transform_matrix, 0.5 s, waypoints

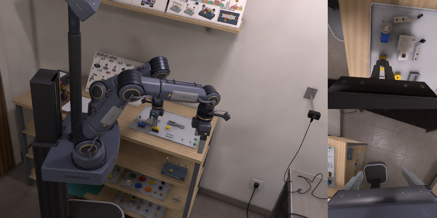R 528 -190 359, 0 0 -100, 0 -100 0, 110. L 365 347 58, 0 -1 -100, 35 94 -1, 11. Base. Camera 272 -1218 1136, 7 85 -52, 99 -1 13
right matrix: 1.000 -0.001 -0.001 0.528 -0.001 -1.000 -0.001 -0.190 -0.001 0.001 -1.000 0.359; gripper: 0.110
left matrix: -0.938 0.346 -0.001 0.365 0.346 0.938 -0.005 0.347 -0.001 -0.005 -1.000 0.058; gripper: 0.011
base: 0.000 0.000 0.000

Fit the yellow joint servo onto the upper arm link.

right matrix: 1.000 -0.001 0.000 0.528 -0.001 -1.000 -0.001 -0.190 0.000 0.001 -1.000 0.359
left matrix: -0.937 0.350 -0.002 0.363 0.350 0.937 -0.005 0.349 0.000 -0.006 -1.000 0.074; gripper: 0.000
